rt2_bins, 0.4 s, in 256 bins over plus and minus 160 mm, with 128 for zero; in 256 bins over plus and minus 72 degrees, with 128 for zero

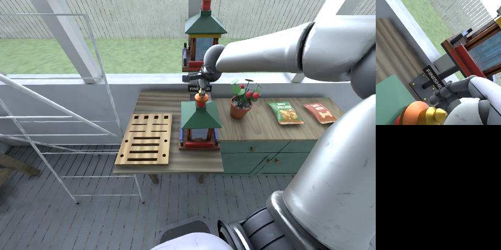R 548 -196 1091, 1 0 -100, 98 -18 1, 30, tips 13 18 104, 20 61 105, 6 61 106, -8 34 55. Base. Head -15 51. Camera 124 -22 1438, 61 -17 -78, -27 -96 0

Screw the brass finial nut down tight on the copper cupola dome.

0 127 127 128 127 129 128 192 129 135 127 128 125 128 127 124 126 128 128 127 128 128 128 128 128
